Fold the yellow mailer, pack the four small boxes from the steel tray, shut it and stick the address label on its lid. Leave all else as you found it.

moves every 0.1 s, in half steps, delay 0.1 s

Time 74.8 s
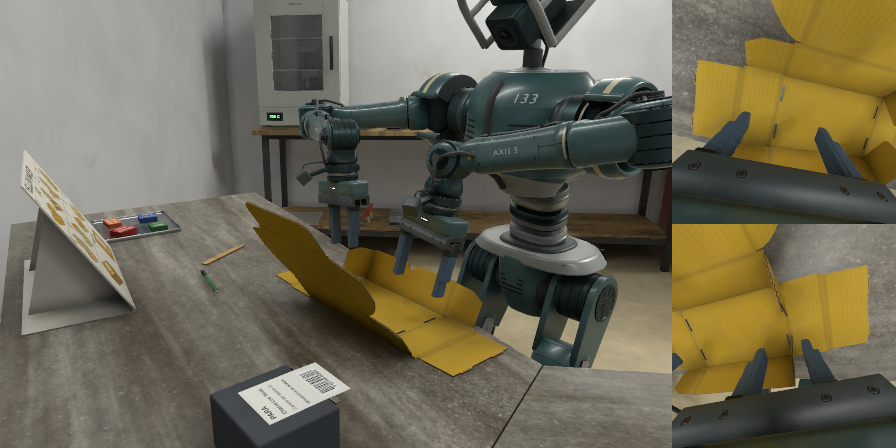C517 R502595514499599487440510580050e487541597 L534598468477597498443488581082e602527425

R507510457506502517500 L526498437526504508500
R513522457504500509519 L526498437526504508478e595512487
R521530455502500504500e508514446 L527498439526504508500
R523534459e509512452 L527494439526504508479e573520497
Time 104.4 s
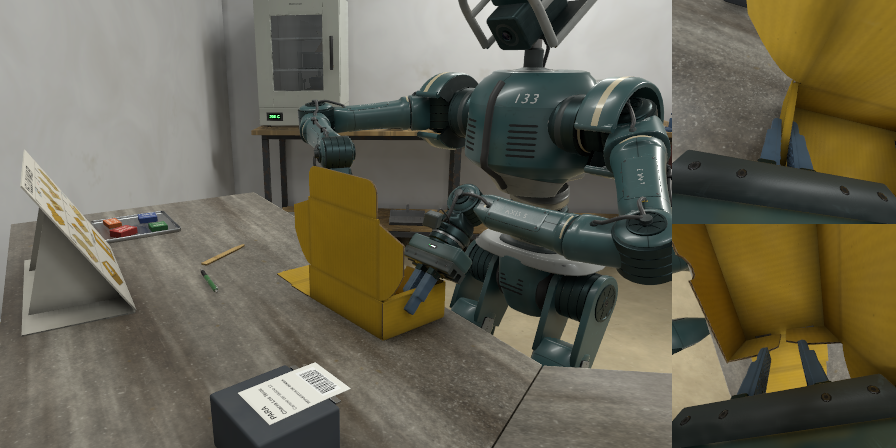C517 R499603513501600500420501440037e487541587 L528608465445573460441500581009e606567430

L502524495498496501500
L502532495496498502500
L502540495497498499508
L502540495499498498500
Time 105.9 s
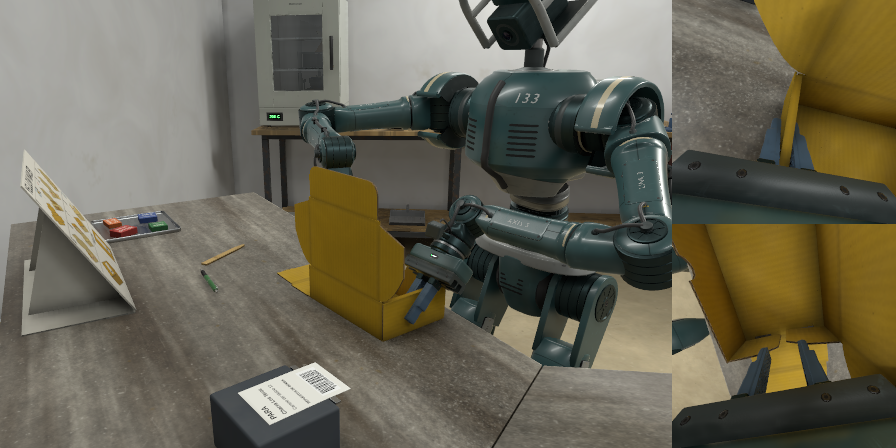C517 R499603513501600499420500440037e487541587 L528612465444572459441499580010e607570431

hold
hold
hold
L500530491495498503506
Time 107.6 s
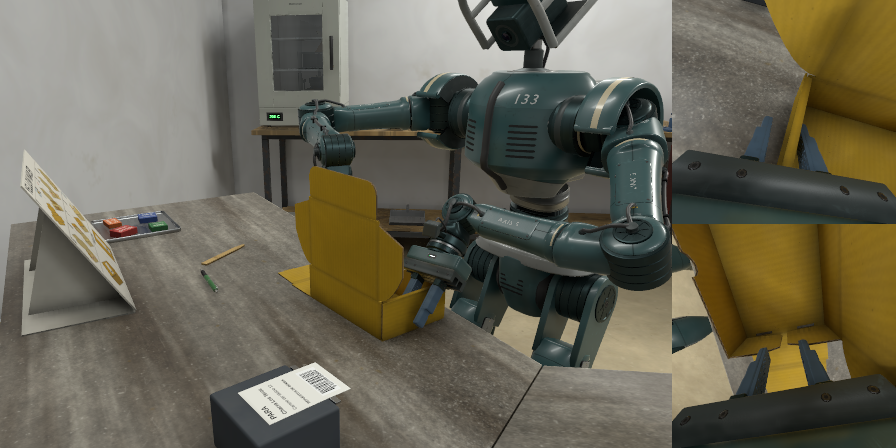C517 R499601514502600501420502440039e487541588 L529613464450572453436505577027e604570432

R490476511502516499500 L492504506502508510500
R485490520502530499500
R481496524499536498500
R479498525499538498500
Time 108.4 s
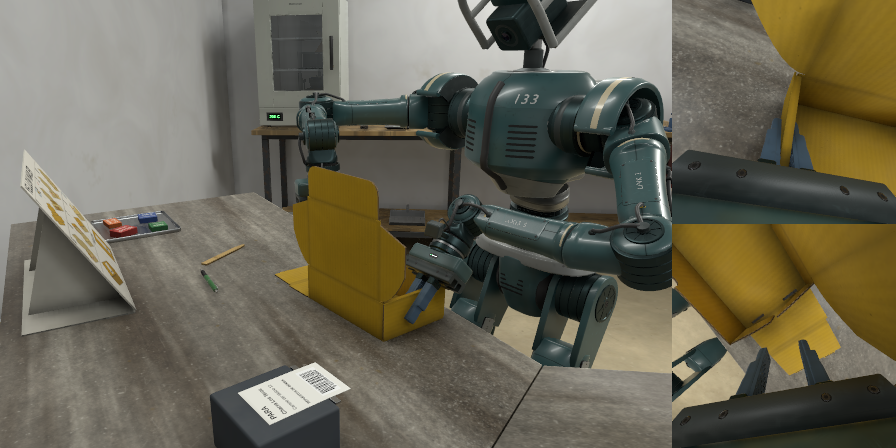C517 R492595523503600499402503480039e487537598 L528612465444572458440500580009e607569431

R481498524501538497500
R481498524499538498500
R482498524499536498500
R481500522499536498510
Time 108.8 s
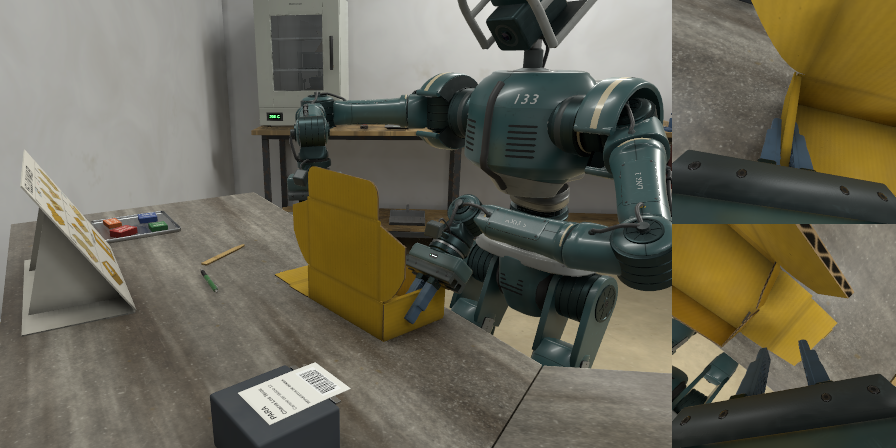C517 R488594529504600498400504509039e488537604 L528612465444572458440500580009e607569431

R483510517502536499500
R489520510502536499515
R492526506499536498500
R490528507499538498514
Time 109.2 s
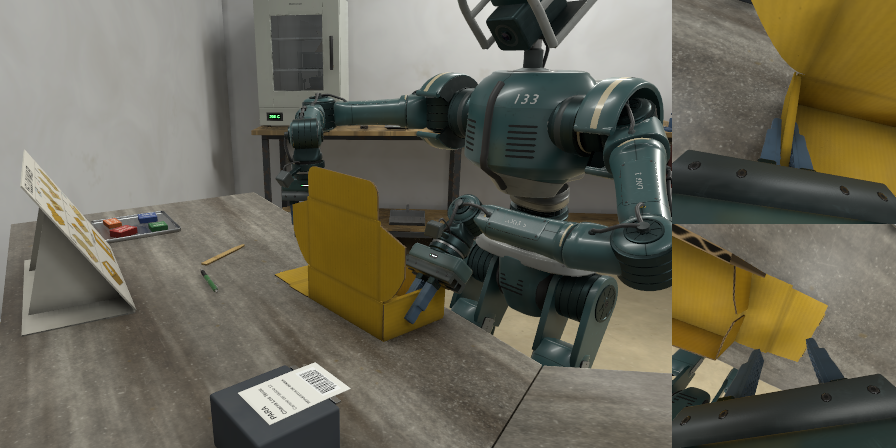C517 R485597532505600497407505536060e489539608 L528612465444572458440500580009e607569431

R489528505499538498500
R491526504500536500514
R492526506500536500500e502504504
R492526506499536498513e502500510
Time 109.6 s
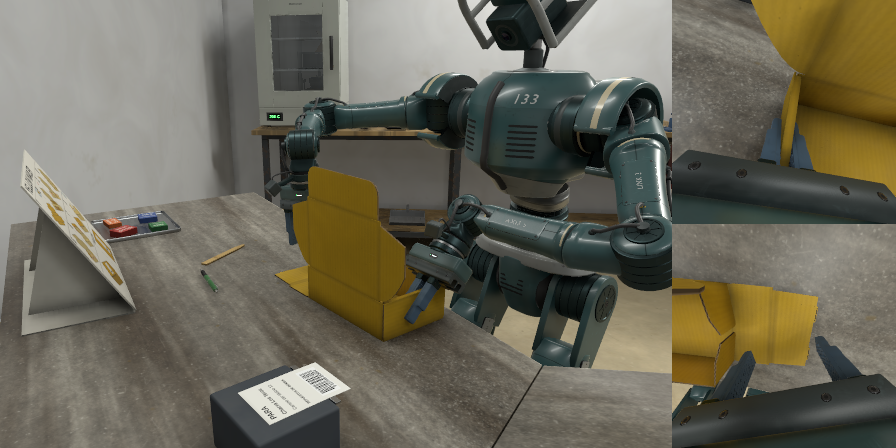C517 R483603533504600496421506561083e489541610 L528612465444572458440500580009e607569431

R489526505499536498500e502506510
R491526504499534498500
R495514503500522500500
R498504501
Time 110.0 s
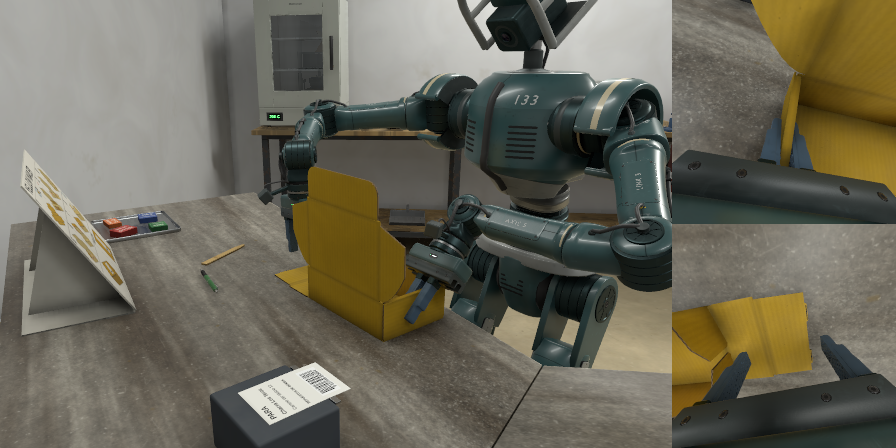C517 R481608535504600494439507579094e490543611 L528612465445572458440500580009e607570431

hold
hold
R497524499
R495546498
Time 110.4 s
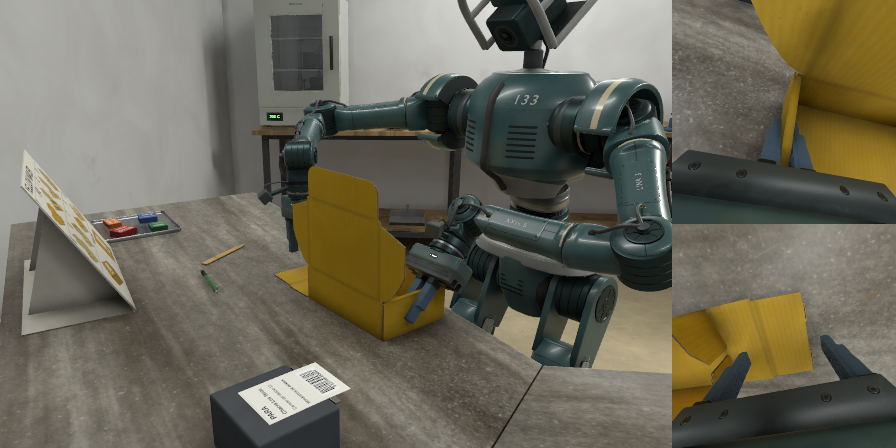C517 R481609535503600494440507580094e490543612 L528612465444572458440500580009e607570431

R497546497
R499536498499502498500
R500520500
R500508500500500500500
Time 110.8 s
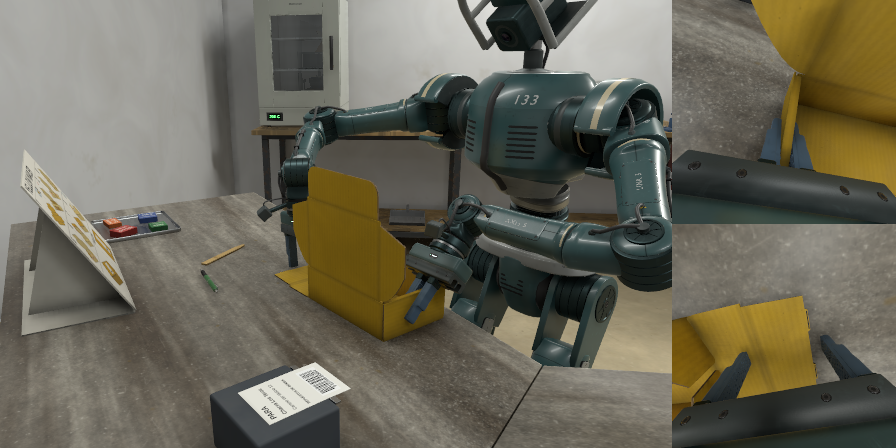C517 R481618534504600494441507580094e490547610 L528612465444572458440500580009e607570431

L497506499499500503500
hold
R500504500
R502504499
R508504490
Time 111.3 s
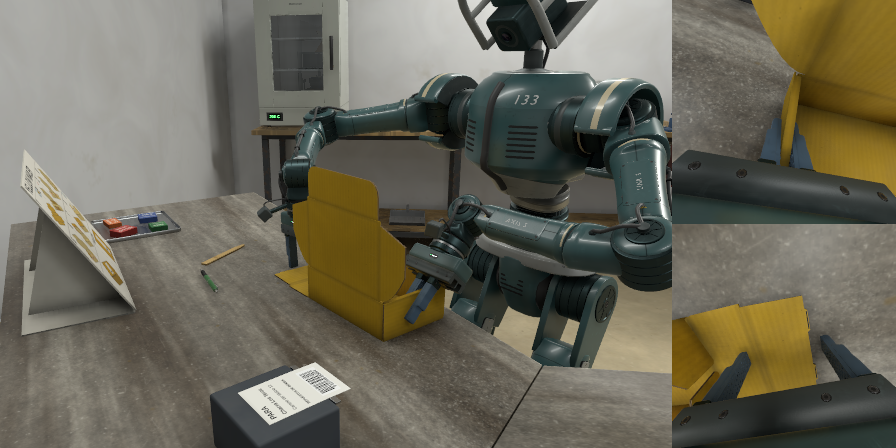C517 R481618534504600495441506580094e490547610 L528612465444572458440500580009e607570431

R515504480
R516504477
R512504483
R508500490
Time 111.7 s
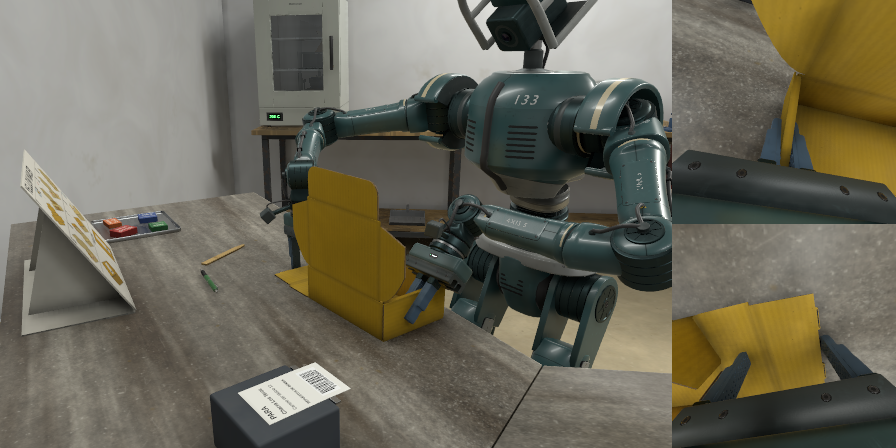C517 R483618532503600496441505580094e489547608 L528612465444572458440500580009e607570431

R507494492
R507484492
R506476493
R500486500
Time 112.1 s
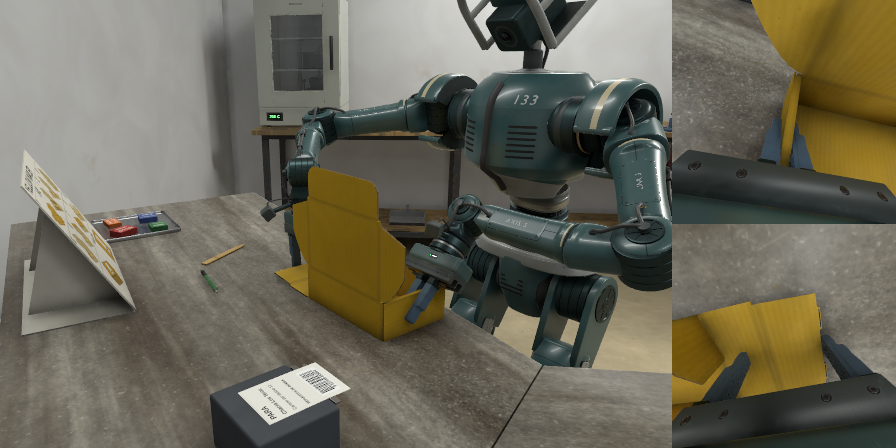C517 R483616531503600495441506580095e489547607 L528612465444572458440500580009e607569431

R496500506
R494512507
R496518502
R501516497
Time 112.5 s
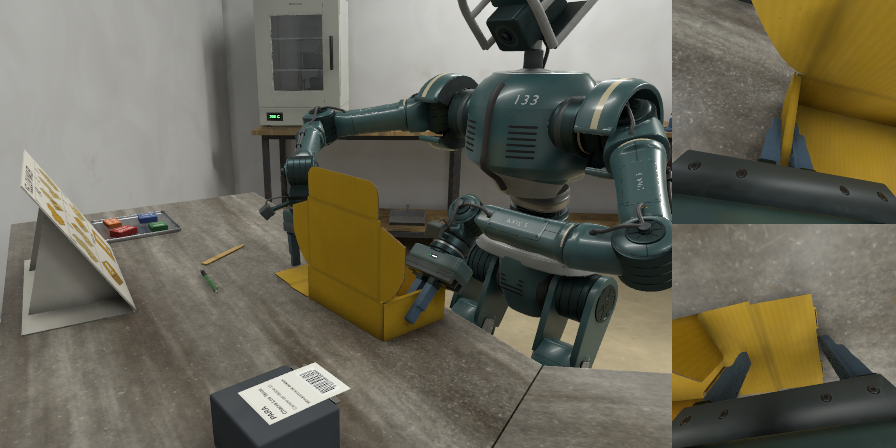C517 R482616532504600494441507580094e489547609 L528612465444572458440500580009e607569431

R504510494
R504504494499500498500
R505502491496500495500
R507494490487500491500
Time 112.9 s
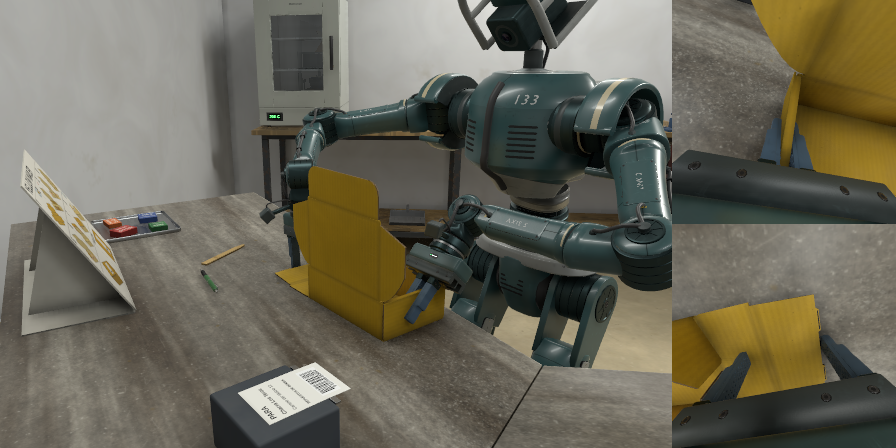C517 R482618532504600495441507580094e489548608 L528612465444572458440500580009e607569431

R506484493477500484500e508496532
R506478495473498480500
R506474495469498477500
R507474492469498475500
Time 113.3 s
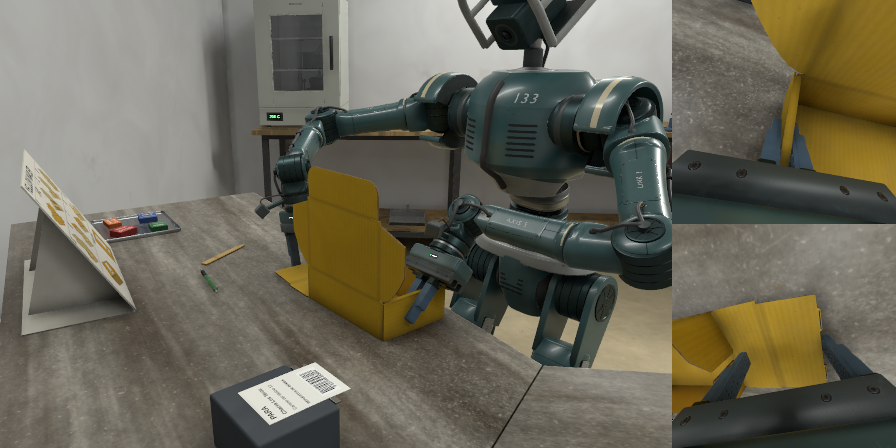C517 R482614532515597480443525578095e491547614 L528612465444572458440500580009e607569431

R507472492469500475500
R508472490467500476500
R512474488467500476500
R513478485467498476500
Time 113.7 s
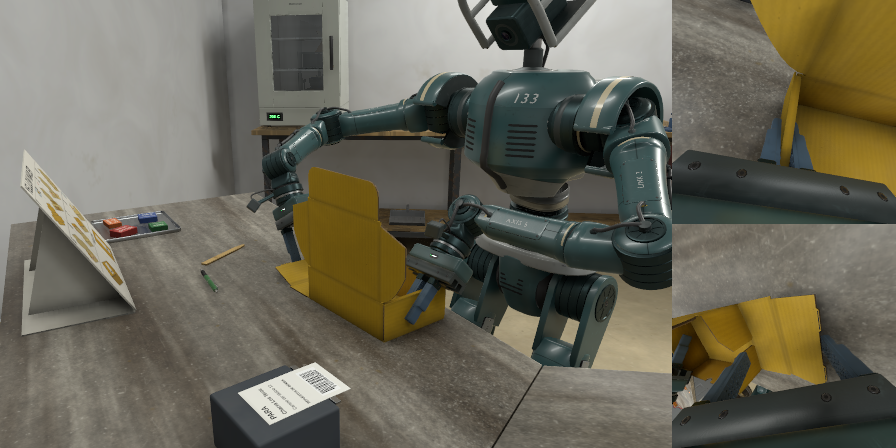C517 R483608531530586459449551569094e494548622 L528612465445572458440500580009e607569431

R509482487467500476500 L496506502
R510486484469500475500
R512490483469500477503
R515492480468500478500
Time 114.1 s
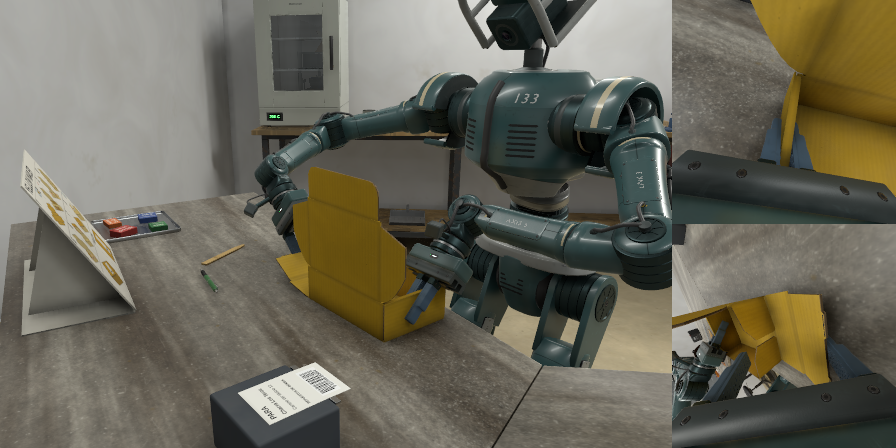C517 R485605529544568441460573555094e496552625 L528612465445572458440500580009e607569431

R518494476469500477505e505524496
R521494468469500477500
R522492466471500480500
R524492471480498485500
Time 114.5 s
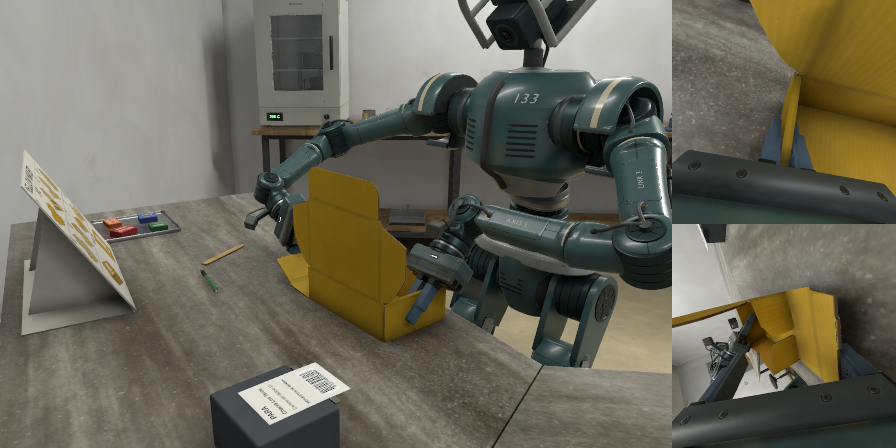C517 R488603524553545428473589537101e498557625 L528612465444572458440500580009e607569431

R507496490
hold
hold
R504486494489500490500
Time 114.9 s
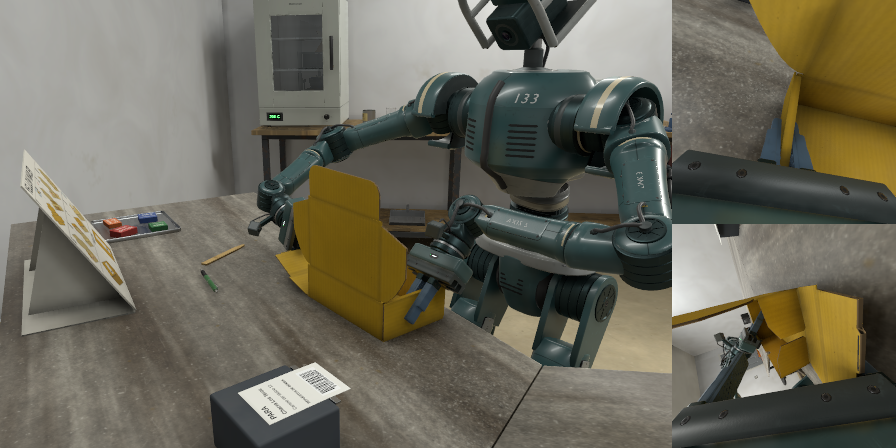C517 R490603521555539426477592531101e498561623 L528612465444572458440499580009e607569431

R508470490476500482500
R507464490470500479500e514538498
R508466490469500477500e518548492
R509472487469500477500e518550487
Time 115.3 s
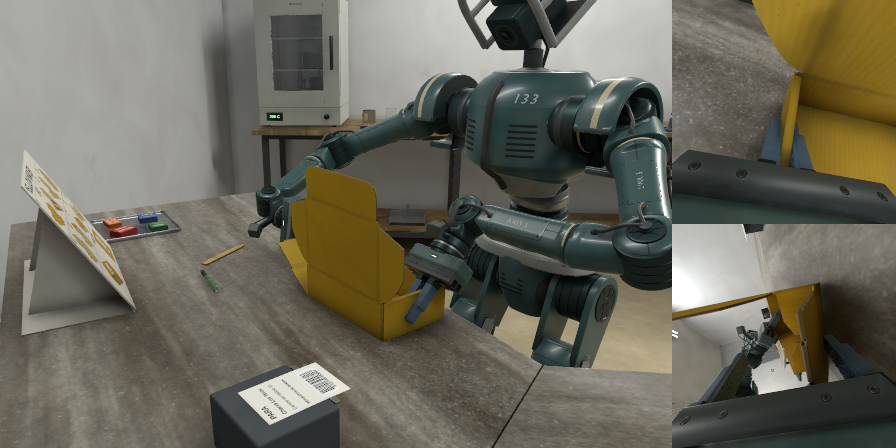C517 R491597520558520421488598516101e500565623 L528612465444572459440499580009e607569431

R511474486470500479500e520552482
R515478480470500479500e524558476
R518484476470500479488e525558469
R515496480478500486500e520546473
